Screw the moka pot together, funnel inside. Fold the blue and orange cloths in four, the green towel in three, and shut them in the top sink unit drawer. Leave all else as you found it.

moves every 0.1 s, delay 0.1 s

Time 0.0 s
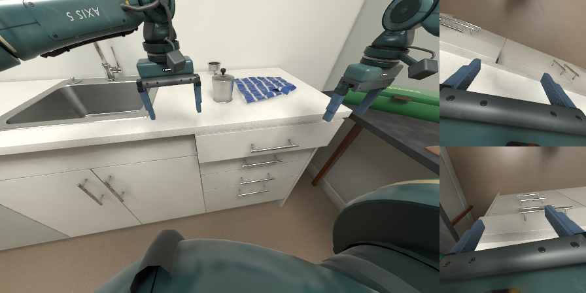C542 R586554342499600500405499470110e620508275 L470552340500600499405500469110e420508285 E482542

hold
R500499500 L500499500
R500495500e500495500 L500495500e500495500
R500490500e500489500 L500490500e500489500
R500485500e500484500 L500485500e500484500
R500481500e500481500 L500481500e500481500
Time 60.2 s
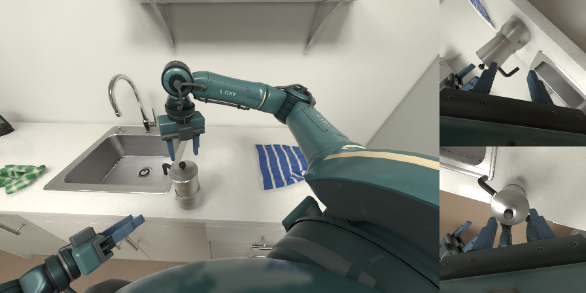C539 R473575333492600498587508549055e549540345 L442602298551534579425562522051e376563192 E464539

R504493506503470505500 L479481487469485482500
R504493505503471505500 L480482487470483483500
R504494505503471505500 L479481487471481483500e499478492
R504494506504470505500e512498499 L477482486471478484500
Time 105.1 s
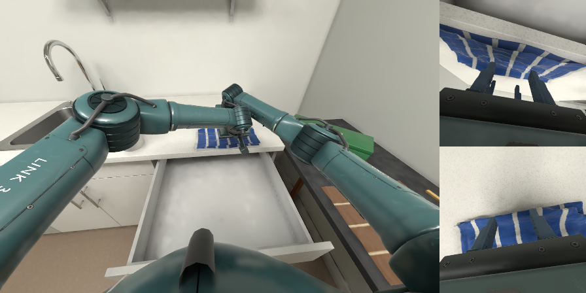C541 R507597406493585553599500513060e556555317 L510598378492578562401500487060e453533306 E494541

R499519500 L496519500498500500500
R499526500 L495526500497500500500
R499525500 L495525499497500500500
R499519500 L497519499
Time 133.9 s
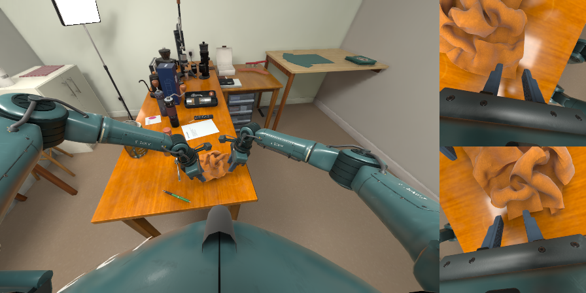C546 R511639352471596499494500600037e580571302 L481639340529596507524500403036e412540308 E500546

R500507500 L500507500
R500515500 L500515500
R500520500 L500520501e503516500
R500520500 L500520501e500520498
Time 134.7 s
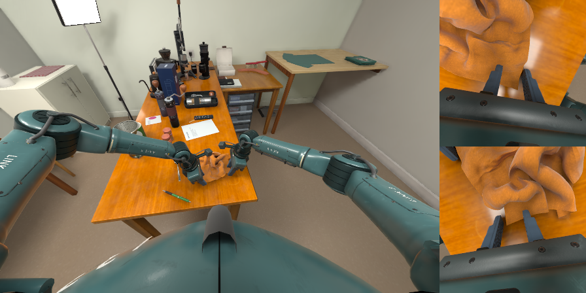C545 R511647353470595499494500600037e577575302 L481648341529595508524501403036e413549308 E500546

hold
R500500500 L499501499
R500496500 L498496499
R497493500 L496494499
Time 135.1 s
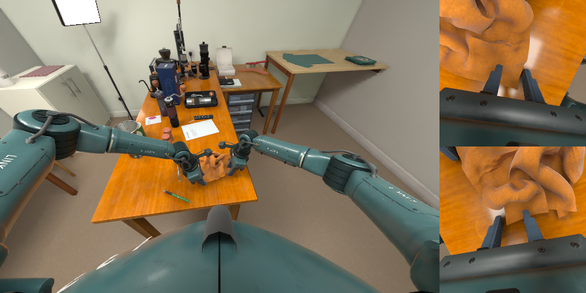C546 R510647352471596498494500600037e577575301 L481647340529596508524500403036e413548307 E500546

R494494500 L495494499
R494500500 L495500498
R496506500 L496506499
R498509500 L497509499
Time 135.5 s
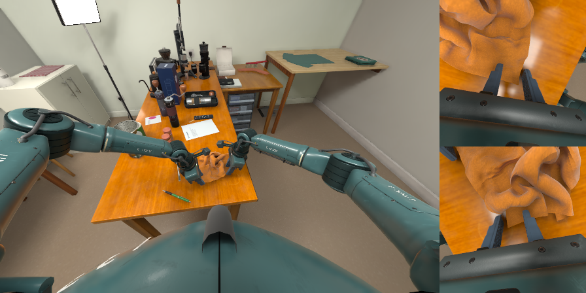C546 R509646352471596499494500600037e577574302 L479646340529596507524500403036e411547307 E500546

R499508500 L499508500
R500507499
hold
hold
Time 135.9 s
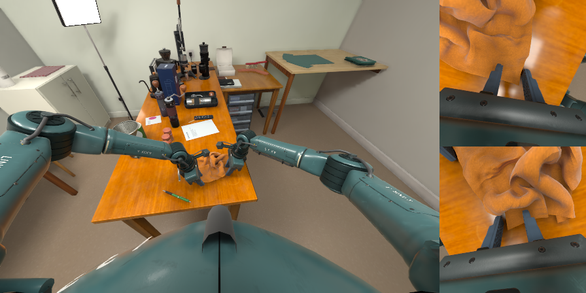C545 R508647353470595500494499600036e576575302 L479648341529595508524501403036e411548307 E500546

R500507499499500500464 L500507499499500500464
hold
hold
hold
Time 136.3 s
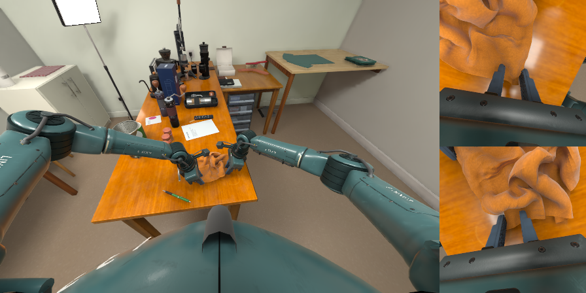C546 R508647353470595501495498600022e576575302 L479648341529595509525502403023e411548307 E500546

hold
hold
L499507498
hold
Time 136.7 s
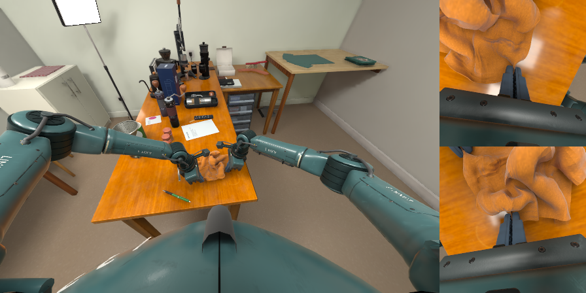C545 R508647353470595500495498600003e576575302 L479648341529595508524501403003e411548307 E500546

R501502497498500499500 L499501498
R501492497 L499492498
R501479498 L499478499
R500465499 L500465499
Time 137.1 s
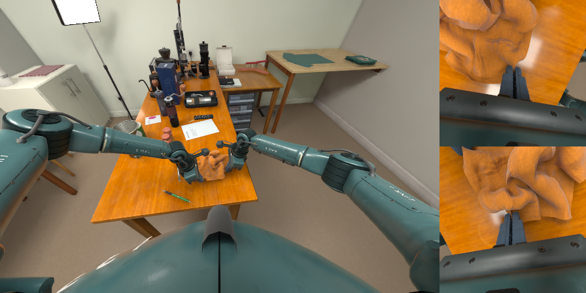C546 R508645352471596498495500600003e577574301 L478645340529596507524500403003e410547306 E500546

R502459496 L499459497500501500500
R504457492e509490503 L497457495500502500500e487472494
R507456488500499500500e521480500 L494456493499503500500e485472492
R509457484 L493458490499503500500
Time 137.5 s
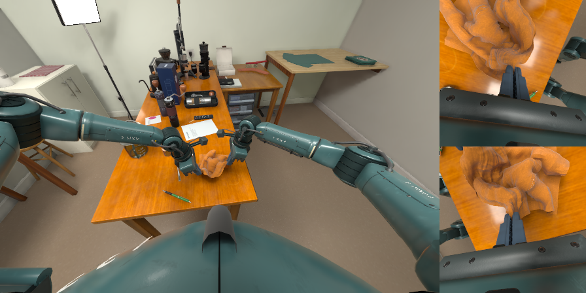C546 R509628350471596499494500600003e582569302 L477628338529595507523501403003e405538304 E500546

R511458482499499500500 L492459488500504500500
R511459481499499500500 L492459489500504500500
R511459481 L492459489500504500500
R511459481500498500500 L491459489500504500500
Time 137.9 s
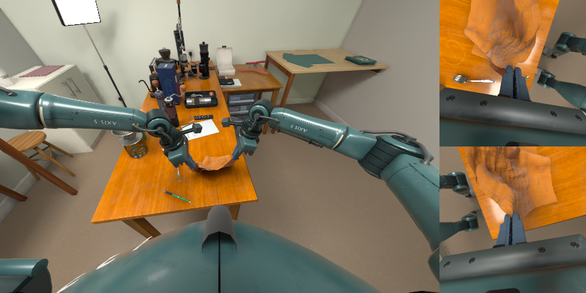C546 R513612343471596498493500600003e592560302 L474612335529595506518500402003e398528299 E500546

R511460482 L491461488499504500500e488481485
R510462483499499500500 L492463489499504500500
R509467485499499500500 L493467491500504501500
R507474488 L495474493500503501500
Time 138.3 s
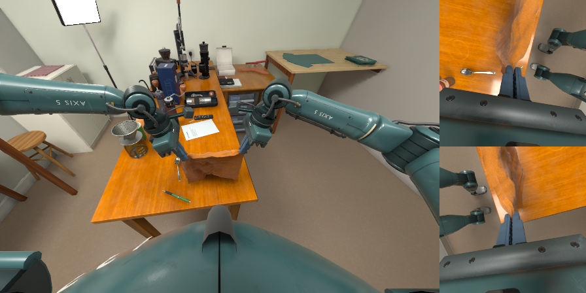C546 R519592335471596498491499600003e599553299 L470593330530595504512500401003e392520292 E500546

R504483492 L497483495500502500500
R502492497 L498493498
hold
hold
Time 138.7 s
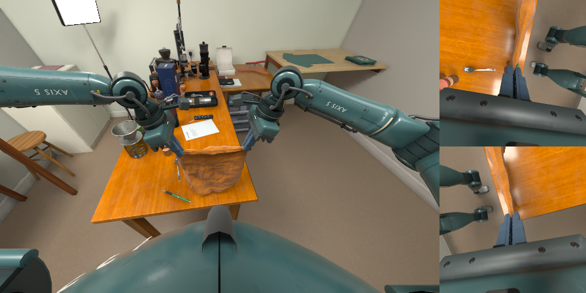C546 R520586332470596497491500600003e601549299 L469587328530595503510500400003e389517289 E500546

R501501500
hold
hold
hold
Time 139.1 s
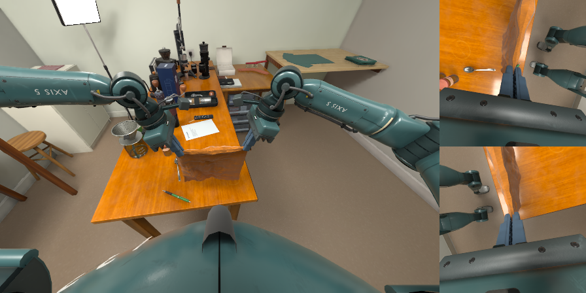C546 R520586332470595497491500600003e601549299 L469587328530595503510500400003e389517289 E500546

hold
hold
hold
hold
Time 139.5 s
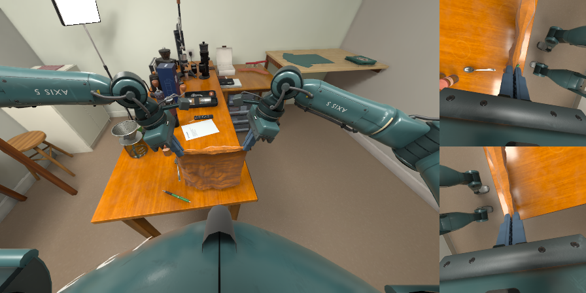C546 R520586332470595497491500600003e601549299 L469587328530595503510500400003e389517289 E500546

hold
hold
hold
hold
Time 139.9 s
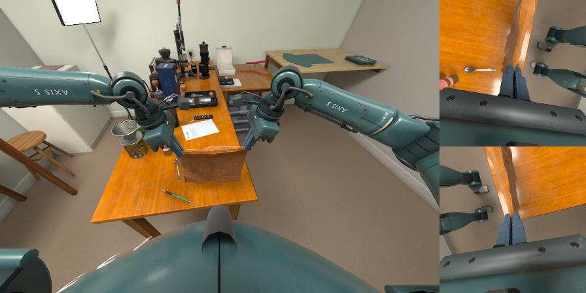C546 R520586332470595497491500600003e601549299 L469587328530595503510500400003e389517289 E500546

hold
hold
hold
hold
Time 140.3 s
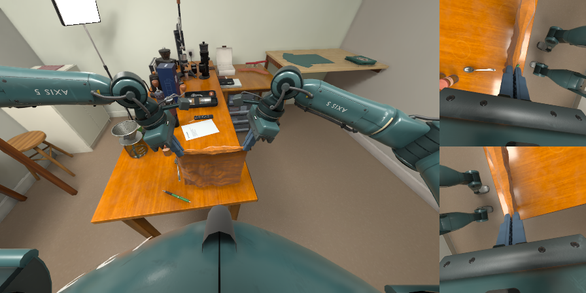C546 R520586332470595497491500600003e601549299 L469587328530595503510500400003e389517289 E500546

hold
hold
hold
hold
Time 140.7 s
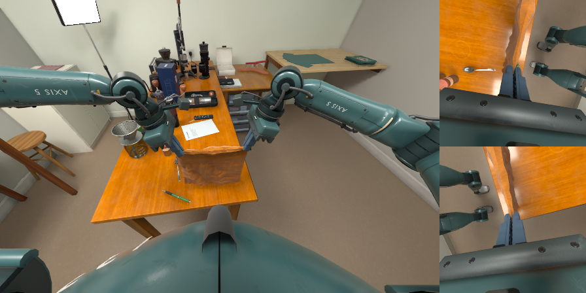C546 R520586332470595497491500600003e601549299 L469587328530595503510500400003e389517289 E500546

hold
R501505500 L500504500
R501511501 L499510501
R500517509 L499517508
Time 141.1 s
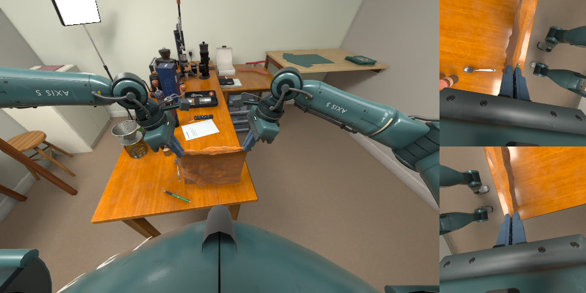C546 R520587332470596497491500600003e601550298 L469588328530595503510500400003e389517289 E500546

R499521519 L498521518
R498525530 L497525530
R497529539501500500500 L496528539501500500500
R496530544504500500500 L495529544503500501500e516515517
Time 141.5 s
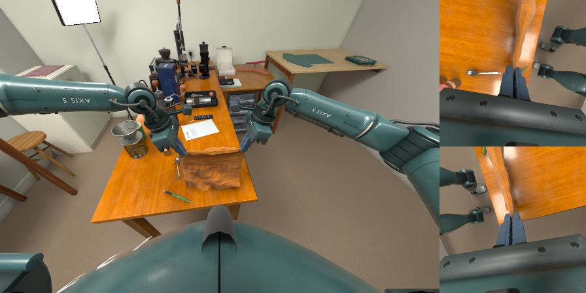C546 R519596341470595497491500600003e598553300 L469597337530595503509500400003e392522293 E500546

R496530546506500500500 L495530546505500501500e518515517
R497530547508500500500 L495529547508500501500e518518516
R497528547509500500500 L495528547509500501500e518517514
R497527547510500500500 L495528547510500501500e518519513
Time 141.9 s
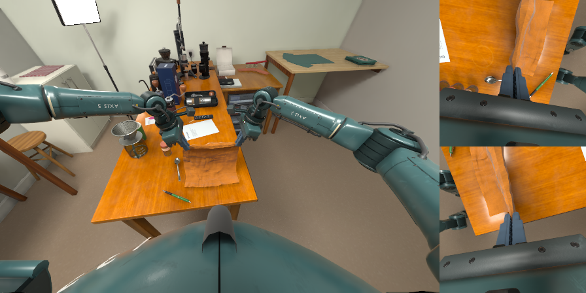C546 R517607357470595503490494599003e589557304 L467607353529595509509506401003e399529300 E500546

R497527547510500501500 L495527547510499501500
R497527546510500501500 L495526546510499501500
R497526543510501500500 L495525543509500501500
R497521537509501500500 L495522536508500501500
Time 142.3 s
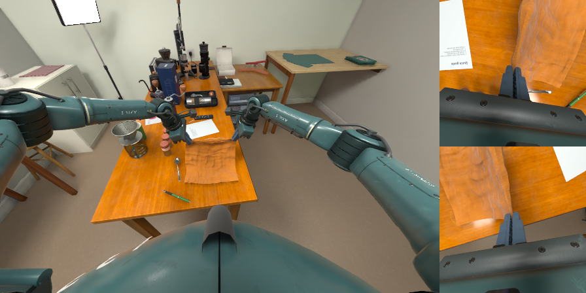C546 R515619379468593516490480597003e577561307 L465620375528593522509521403003e407538305 E500546

R499516528507500500500 L496516528506500501500
R500509515 L498508515
L499503506
R501501501
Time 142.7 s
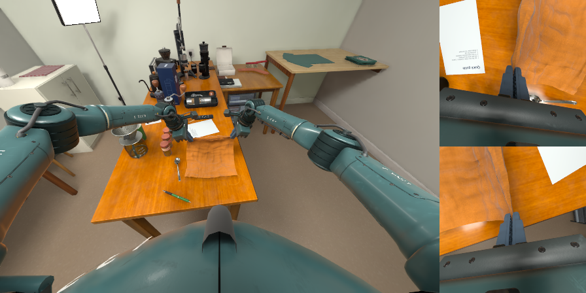C546 R514625388467592523491473596003e566562309 L464625384527592528509527404003e414545308 E500546

L499501500501500500500
hold
hold
R500498494497501499500 L498498495497500500500
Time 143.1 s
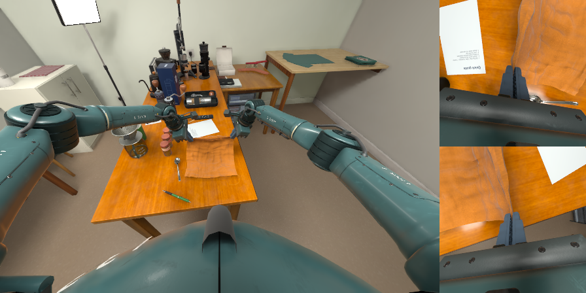C546 R514625388467592523491472596003e566562309 L464626384527592529509527404003e414545308 E500546

R500495487493502499500 L498495490493501500500
R499492481489503499500 L497492486489503500500
R498492476487503499500 L496491482487503500500
R498494472487503499500 L497493477487503499500
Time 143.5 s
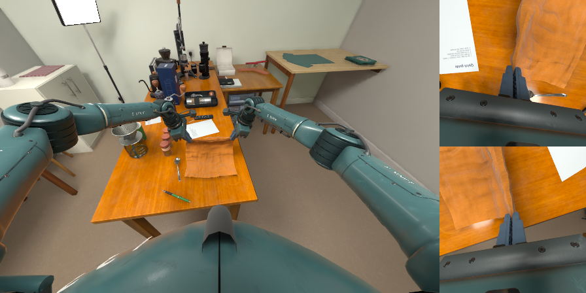C546 R514623384469594516493481598003e567561309 L463624380528594520507519402003e414545308 E500546

R499498467488503499500 L497497472488503499500
R500505464491502499500 L499505467491503500500
R501513462494501499500 L499513464494501500500
R501521462 L500521464e482500491
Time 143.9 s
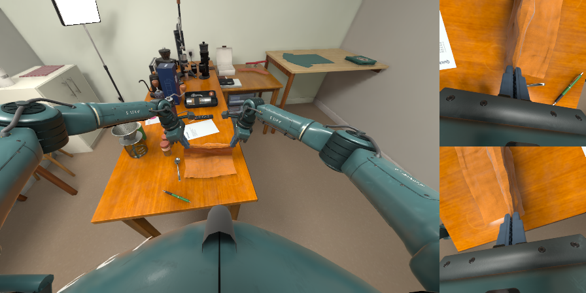C546 R513623369470595501497498600003e573562308 L463623367529596502503502400003e410543307 E500546

R501526465498500500500 L501526465e485502492
R502532470 L501531470
R502534475 L500534475
R501531481 L500531481
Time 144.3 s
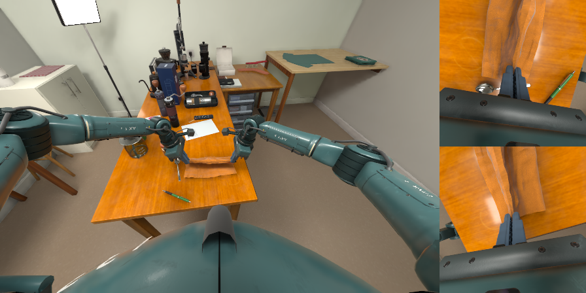C546 R514632356470596499497500600003e582569303 L463633355530596501503500400003e404545303 E500546

R501526487 L500526486
R501520492 L500520492
R501514496 L500514496
R500507498 L499507498
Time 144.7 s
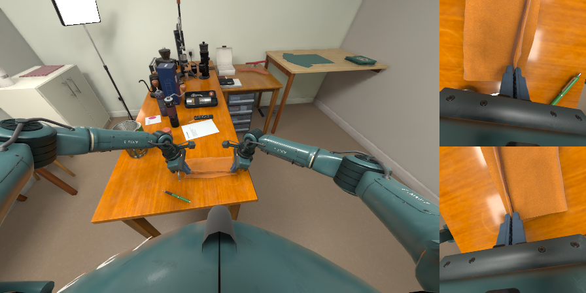C546 R514644350470595499497500600003e583574299 L463645349530595501503500400003e403550302 E500546

hold
hold
L500500500
R500500500500500500538 L500500500500500500537
hold
